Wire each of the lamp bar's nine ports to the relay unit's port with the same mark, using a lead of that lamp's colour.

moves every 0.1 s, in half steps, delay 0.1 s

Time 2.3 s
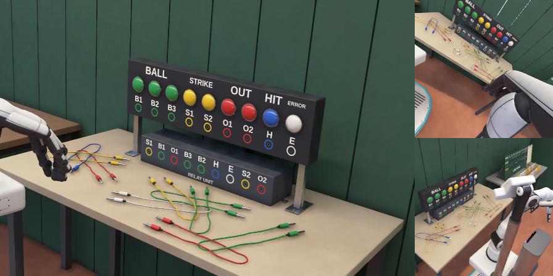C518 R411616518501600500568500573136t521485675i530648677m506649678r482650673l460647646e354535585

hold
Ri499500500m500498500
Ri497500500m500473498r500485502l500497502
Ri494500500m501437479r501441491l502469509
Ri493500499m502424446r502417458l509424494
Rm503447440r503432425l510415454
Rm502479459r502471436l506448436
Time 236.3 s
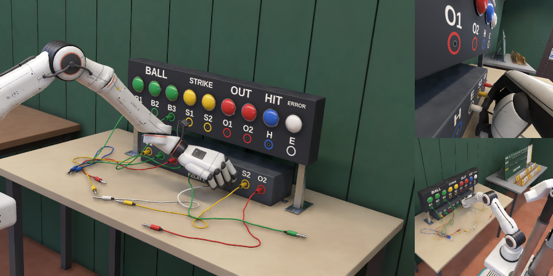C518 R530680685550582527576473441000t524553653i527576654m509562592r486559583l469559574e407576634

R501500499t501489502i498514502r500499506l501498508
R497500494t501491502m500500507r500500503l501499505
R487492488t500498500i500502500r500500502
R477482481i500499501r500500502l500500502
R468470473t500502499i500498500l500500501
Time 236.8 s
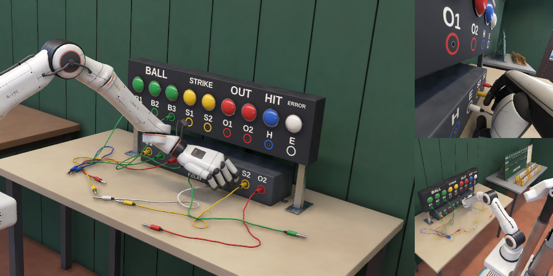C518 R529679684550583527577473442013t525542655i525591656m509561606r486557593l470555584e406575633

R462462467
R467452471t500501500
R475450479
R488454489
R497464497
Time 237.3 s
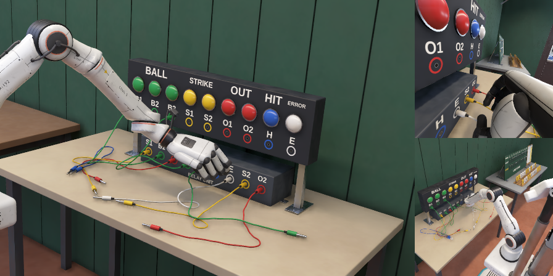C518 R521668677550582527577473442011t525544655i525590656m509561606r486557594l469555585e399562627

R500480500
hold
hold
B501499500
B506493500
B515481501
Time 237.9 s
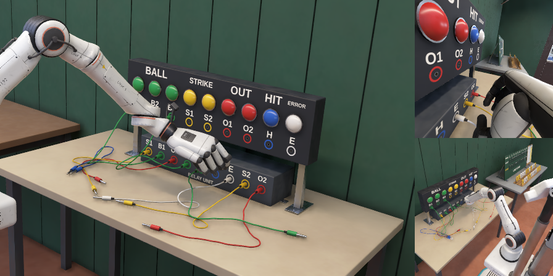C518 R521664677550583527577473442011t525544655i525590656m509561606r486557594l469555585e397559626

B524469502
B527465502
B524468501
B516479501
B506491501
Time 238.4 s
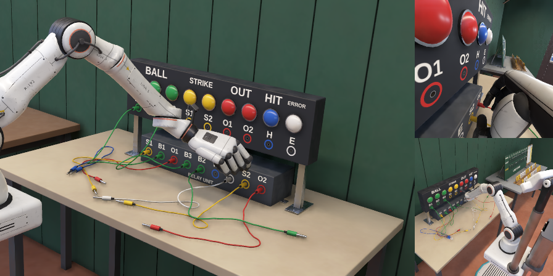C518 R541664678549583527577473442011t525544655i525590656m509561606r486557594l469555585e419559626

hold
hold
hold
hold
hold
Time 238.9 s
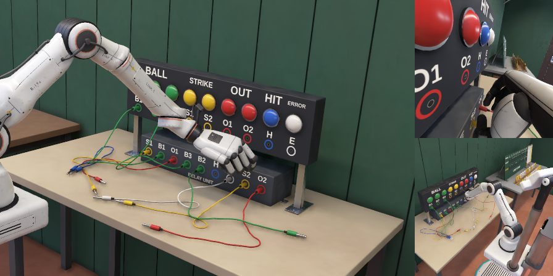C518 R542664678549583527577473442011t525544655i525590656m509561606r486557594l469555585e418559626

R500500497t500499500i500501500
R505504489504508501500t499493500i499506500
R512506476510516501500t499490500i499509500
R519508460516524501500t499492500
R526510447520532502500
R534512435523542502500
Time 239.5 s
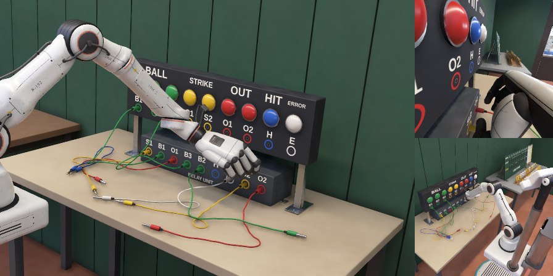C518 R545665673552581527570478432024t524535654i524598656m509561606r486557594l469555585e420560626

R541512425524548501500
R546514417521552501500
R552514414520552502500
R557516411517552505500
R560520405513552507500
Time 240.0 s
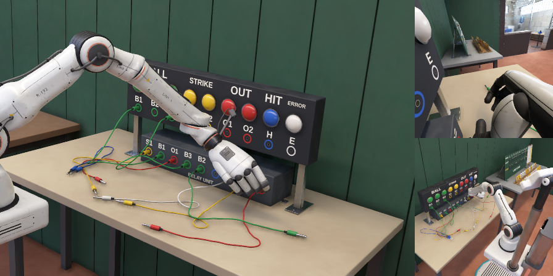C518 R557669652561577520534497406025t523534655i524599656m509561606r486557594l469555585e429568624

R556526412507544510500
R553532421506536511500
R549536434500524511500
R541538448495510511500
R533530462490500510500
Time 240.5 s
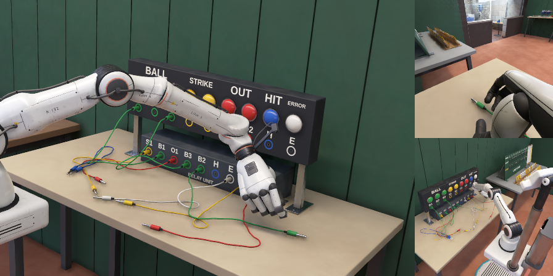C518 R572677629557582503496507400025t523534655i524599656m509561606r486557594l469555585e443591621

R523520475490496507500
R514510488493496502500
hold
R500498500
hold
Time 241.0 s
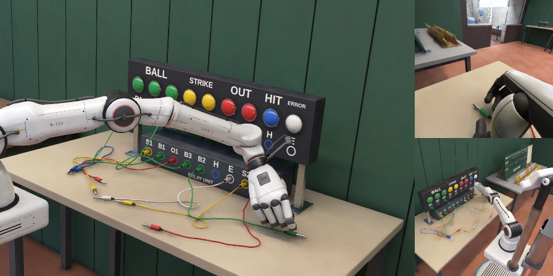C518 R577682623551586498497500400025t523534655i524599656m509561606r486557594l469555585e448605619

R499498499500500500500
hold
R499502499500498500500t501506500i500496500
R498506496500488500500i501495500
R496508490500480500500i501495500
R494508489500478500500t500502499i500498499m500500499r500500499l501500499
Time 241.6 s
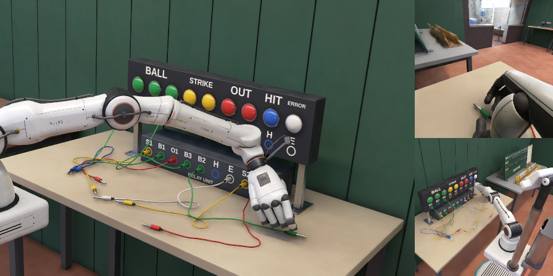C518 R577683622551586500501500400019t524538655i524596656m509561606r486557594l469555585e447602619

R494512489501480501500t499497500i499499500r500499500l501500500
R497520489501488501500t500498500i500499500
R498524490t500505499i501493498m500500498r500500498l500501498
R498526496t500501500i500499500m500500501r500501500l500500501
R499520499t500501501l500500501
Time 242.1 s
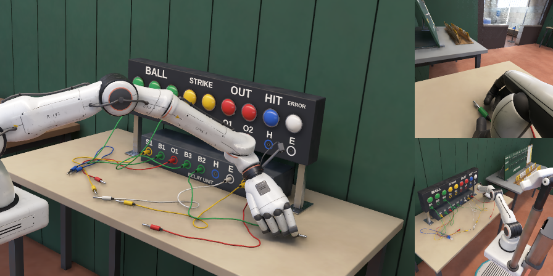C518 R577688620550586507515500401013t524541654i525590655m509561604r486557593l470556583e447594615

R497514500t500499501r500500501
R497508500i500502501
hold
hold
R499510499t500504501i500497501
Rt500505501i500496501
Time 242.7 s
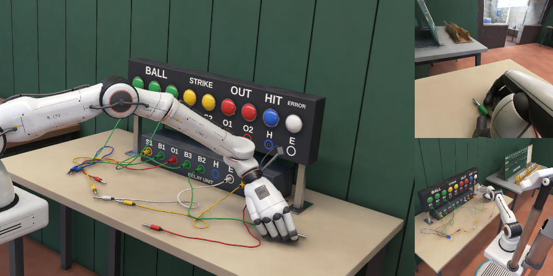C518 R577690620551586508514500401014t525541654i525592656m509561606r486557594l470556585e447595615

hold
Rt499503500i500495500
hold
Rt499502500i501496500
Rt499502500i501496500
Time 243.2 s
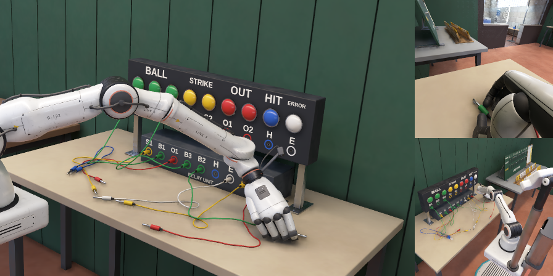C518 R577690620551586508515500401006t526546654i525585656m509561606r486557594l470556585e447595615

R497510497t498503500
Rt499503501i500496501
Rt498499500i499501500
Rt499504498i500496498m500500498r500500498l501500498
Rt500511495i502491495m500499495r500500496l501500496
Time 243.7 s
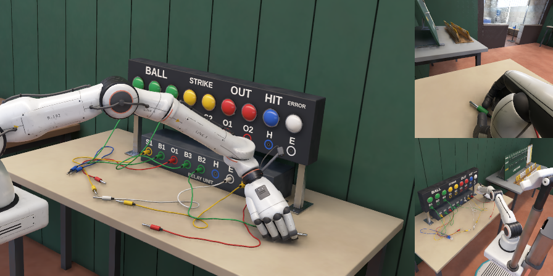C518 R577690620551586508515500401003t526548654i526582656m509561606r486557594l470556585e447595615

Rt501515494i503487493r500500496
R497506497m500500495r500500496l501501496
R497498497t501513495i502487494m500500495r500500496l501501496
R497490497m500500495r500501496
R499474499t501512496i501488495m500500496r500501496l500501497
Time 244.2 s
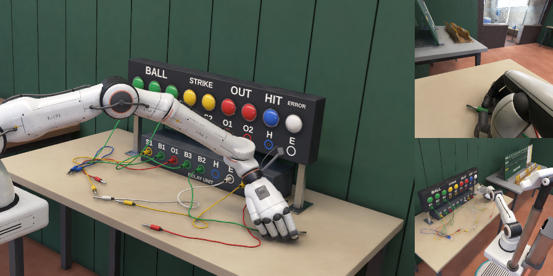C518 R576690620550586507514500401000t525551653i527579655m509561597r486557586l470557578e447594615

R500462500t501508497i500492496m500500496r500501496l500501497
R499464501t501505499i500495498m500500496r500501496l500501497
R497474500m500501496r500501496l500501497
R499488499i501495497r499501497
Rt501507498i501493497m500502498r499502498l500501498
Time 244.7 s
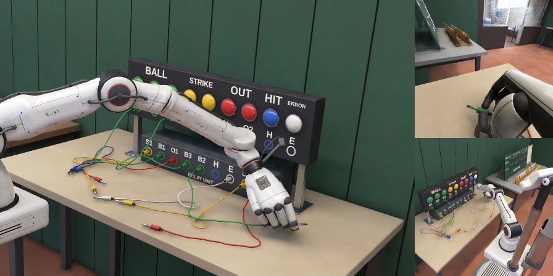C518 R576683620550586507514500401000t525551654i526579656m509562591r486558581l469558573e446590615

hold
hold
R488492513503502500500
R474486528504506501500
R460474542506510500500t502508497i502492496m500501499r500501499
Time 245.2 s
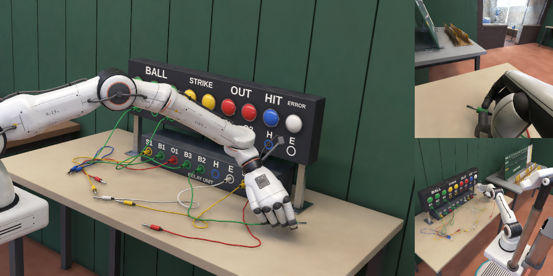C518 R575681622551586508513501401000t524551655i526579657m509563590r486560580l469559572e445589615

R450468552508512500500
R437458564510512501500t502510496i502490495
R425454573511512503500t502511495i501489494
R421454577510510504500t502513494i502487493
R420456578510508504500t503514493i503486492
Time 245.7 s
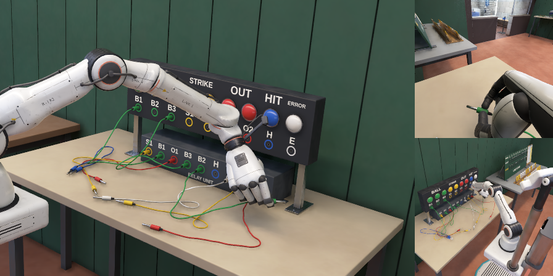C518 R556670641551585510502511401000t525552654i526579657m509564589r486561579l469559572e435575622

R418458577510506504500t503516492i503485491
R417458576507504504500
R417460576506500506500
R417460576504498504500
R417460573506496503500
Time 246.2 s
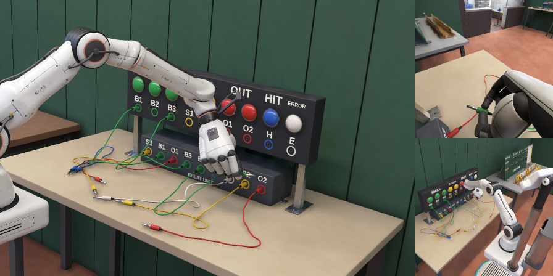C518 R536660660550586514499517401000t525552654i526579657m509564589r486561579l469559572e424565627

R414462573506494503500
R414462570504492504500
R413462572504490504500
R413464572504488504500
R413466572503486503500
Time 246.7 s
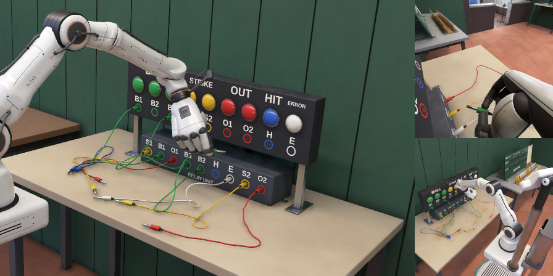C518 R513649680547585521505521402000t525552654i526579657m509564589r486561579l469559572e410555630

R413466569504484501500
R413464569504482501500
R411466567501480501500
R410470569501476501500
R411472567503474500500
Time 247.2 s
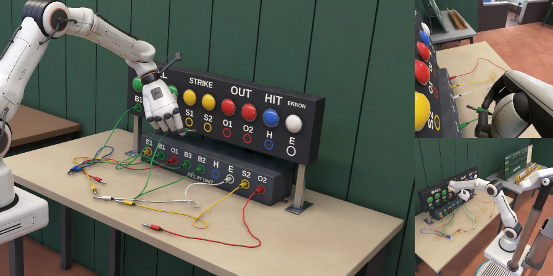C518 R488640700543585530521523405000t525552654i526579657m509564589r486561579l469559572e397548630

R410474566501470499500
R410480569499466499500
R408486570497462497500
R411496570494456494500
R415502569491452492500t504514493i503486492
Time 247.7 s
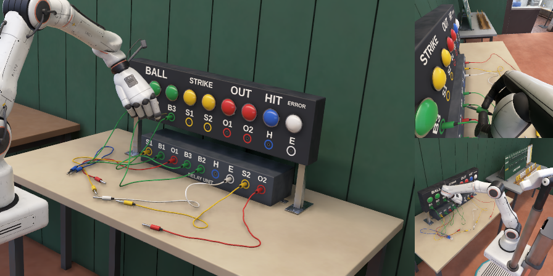C518 R462634720534585541550521416000t525552654i526579657m509564589r486561579l469559572e385543629

R432512560487450490500t504515493
R450518552488452489500i503485491
R486524547491468492500
R515522545496484496500
R528520537
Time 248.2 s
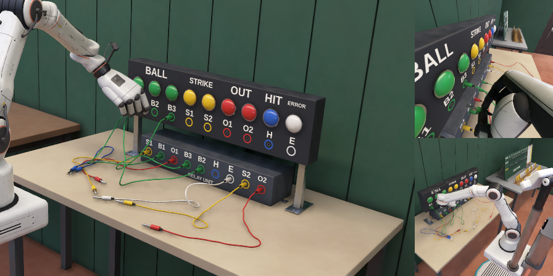C518 R450639737525587543580506440000t525552654i526579657m509564589r486561579l469559572e380545634

R523512528
R514506514
Rt503514493i503486492
Rt503512494i503488493
Rt502508497i501492496m500500499r499501499l500501499
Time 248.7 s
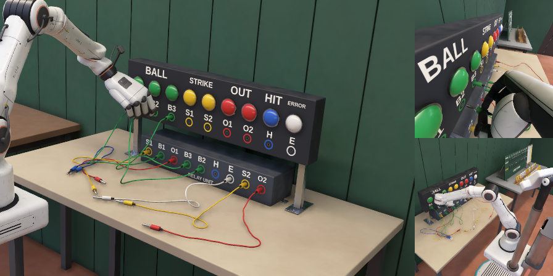C518 R454641741525587543580507440000t526552654i527579657m509564589r486561579l469559572e381548637

Rt502507497i501493496l500501500
hold
Ri501493496m500500501
R500498497
hold
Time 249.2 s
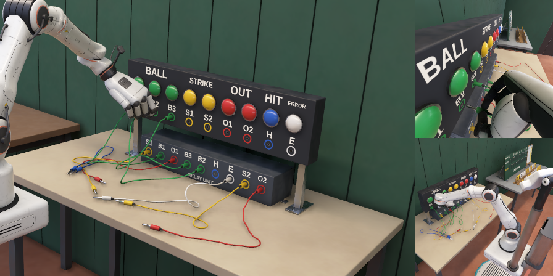C518 R454641741525587543580507440000t526551654i526579657m509564588r485561579l468560572e381548637

R500500497
hold
hold
R503502503499496501500
R507504507496492504500
R509502508
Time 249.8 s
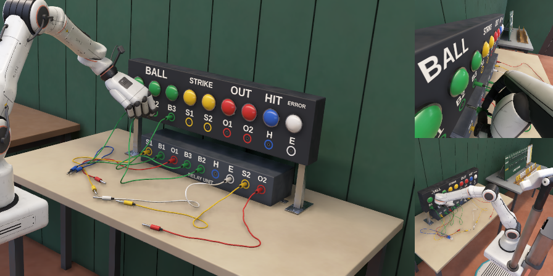C518 R454641741523587543581507442000t526551654i526579657m509564589r485561579l468560572e382548637

R509500508
R507500510
R507502510
R507500510
R509498511
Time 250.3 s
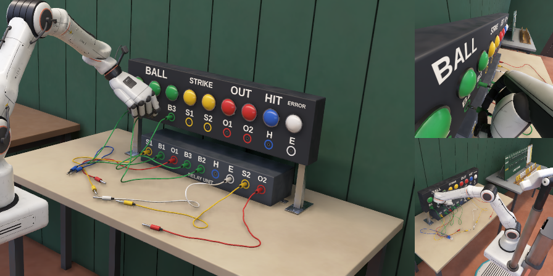C518 R456642744522588542582507443000t526551654i526579657m509564589r485561579l468560572e383550639

hold
hold
hold
hold
R504500504t502508497i502491495r500500501l501499501
R509500511t502511495i502489493
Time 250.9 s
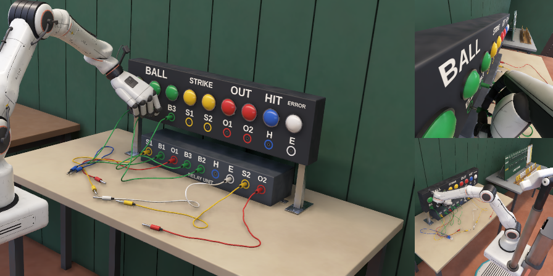C518 R457642745522588542582507443000t526551654i526579657m509564589r485561579l468560572e384551641

R513502515t502514494i503486492
R515502517t503517492i504483490
R513502515t503520490i504481488
R516500518t505522489i505479487
R515500517t505524487i505477485
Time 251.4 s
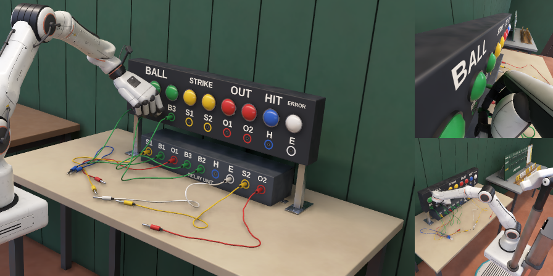C518 R459642748522588542582507443000t525552654i526579656m509564589r485561580l469559573e385553643

R512500514t506526486i506475483
R510500510r500501499
R509500508
hold
hold
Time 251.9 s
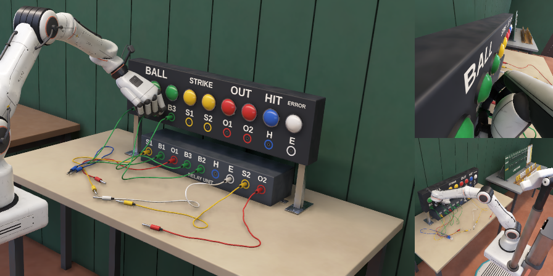C518 R461642750522588542582507443000t525552654i526579656m509564589r486561579l469559573e386555645

R504500504t503513494i503487493
R503500500t500499500i500499500
R501498499i500501500
R500500497t500498500i499502500
R498502496t500498500i499503500
R496500493t500497500i499503500
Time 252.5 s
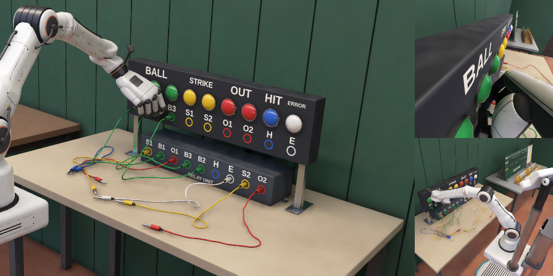C518 R461642750522588543582507443002t525549654i526581657m509564589r486561579l469559573e386554644

R491490483t500491500i499509500m500498506r500497504l501498503
R482476472t499486502i498514500m500497510r500498504l501497505
R473460458t499488501i498514500m500497511r500497509l501497508
R469452448497498503500t499494500m499500509r500499506
R475460448489486512500m499501506l500500504
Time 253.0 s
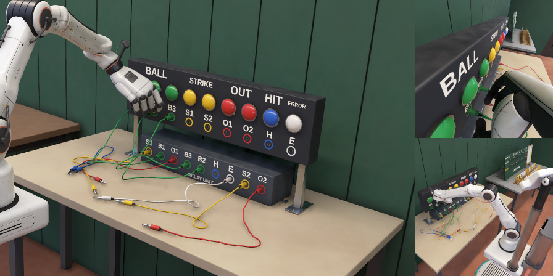C518 R456635743522588543582507443022t524535655i524597657m509561600r486558587l469556579e383549638

R480476451477474522500r500500503l501500502
R486492448472466529500m500500502r500500503l501500503
R486500445474462530500r500500503
R484506441477460530500r500500503
R483512440478460532500r500499502
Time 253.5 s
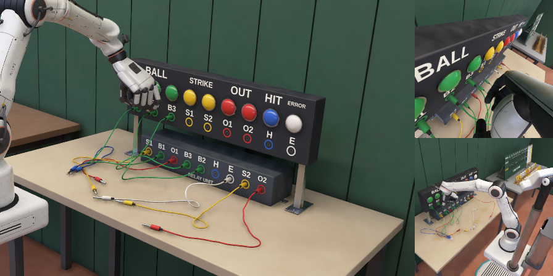C518 R449632728492596526592517466024t523535655i523599657m509561605r486558592l470556584e383541626

R484518435481458534500
R484522435485456533500
R486526434489454531500
R484528432494454533500
R483530431497456533500
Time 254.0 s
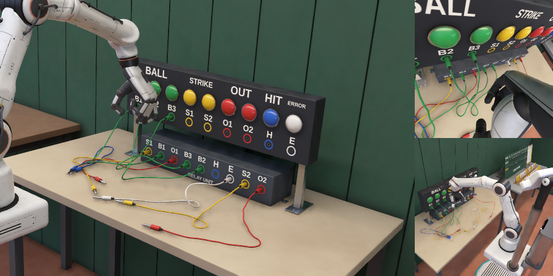C518 R443637709458591501591542501024t523535655i523599657m509561605r486557594l470556584e386539619

R483532431499454533500
R481534433505456532500
R483536431509458531500
R483540431516460529500
R483540431521462528500
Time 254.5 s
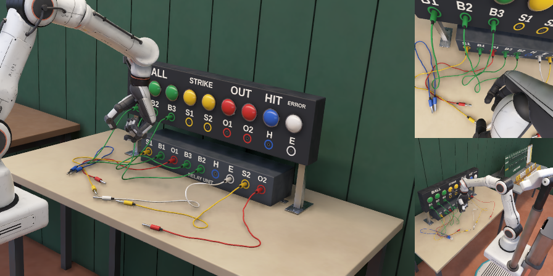C518 R437646690436575482566565538024t523535655i523599657m509561605r486557594l470556584e392538614

R483542431523464525500
R484542435527466523500
R486544437532468519500
R487544438534470516500
R489546442537474510500
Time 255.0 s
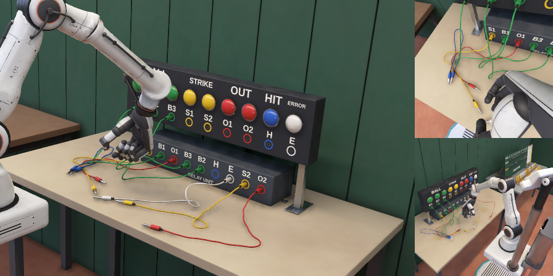C518 R432657672429566478534561572024t523535655i523599657m509561605r486557594l470556584e399540610

R492550448540476505500
R496550455541476498500
R500552462541478492500
R505550469541480486500
R509550476538480481500
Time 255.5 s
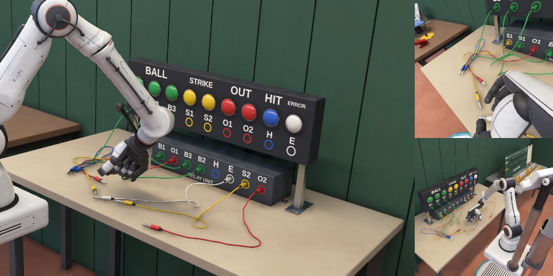C518 R432671661433573488514528595024t523535655i523599657m509561605r486557594l470556584e408543606

R511544483532484481500
R511536488525488482500
R508528491518490484500
R506520494512494487500
hold
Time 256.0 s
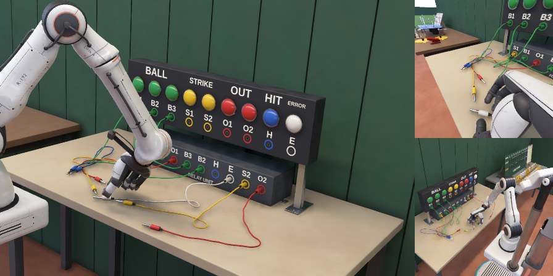C518 R435681658447585501504502600024t523535655i523599657m509561605r486557594l470556584e415546603

R501502499501500499500
R500500500
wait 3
R499502501
hold
hold
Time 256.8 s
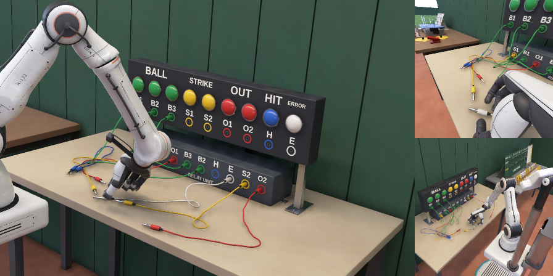C518 R436682658449586502504500600024t523535655i523599657m509561605r486557594l470556584e415546603

R499500499
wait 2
R502512510500496500500t501506500i501495500
R505522518500494500500
R503528517i501495500
R500528511i500495500
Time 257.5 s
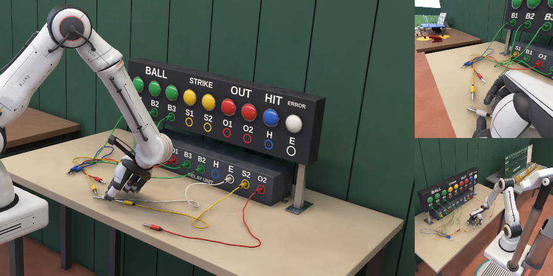C518 R436686661448586500501500600016t524540655i525594657m509561605r486557594l470556584e418549606

R499526504t500501500i500495500
R500522500501500499500t500501500i500495500
R500516500t500503500i501494500
R499510499t500504500i501494500
Rt500504500i501495500
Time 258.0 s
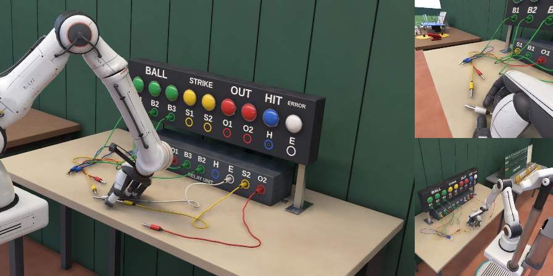C518 R436690661448586501501500600010t525543655i525587657m509561605r486557594l470556584e421552607

R499506499i500495500
Rt499503500i500495500
Rt499504500i500495500
Rt499504500i500495500
Rt499504500i500495500
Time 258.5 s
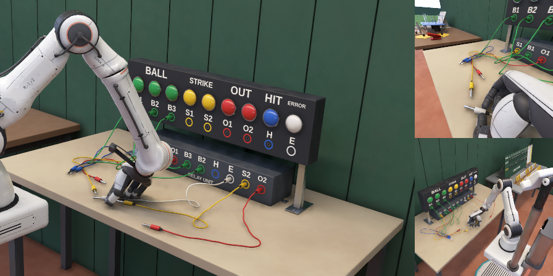C518 R437691661449586501501500600001t525548655i526579657m509561605r486557594l470556584e421552607

Rt499501499i500499499
Rt500507497i501494496m500501498r500500497l500500498
R497506497t501512494i503488493m500500495r500500496l501500496
Rt501515493i503486492r500500496l501501496
R499506499t501514494m500500495r500500496l501501496
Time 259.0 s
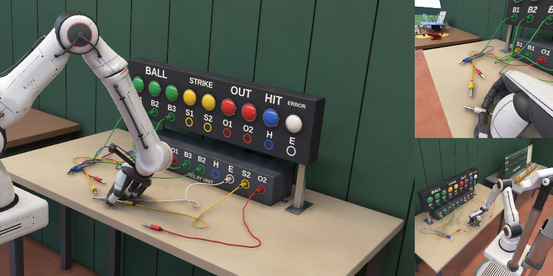C518 R436691661449586501501500600000t525550653i527578656m509562601r486557590l470556581e421552607

Rt501515494i502486493m500500496r500500496l501501497
Rm500500496r500501496l501501497
Rm500500496r500501496l500501497
R496494499i500485492m500500496r500501496l500501497
R496476499m500500496r500501496l500501497
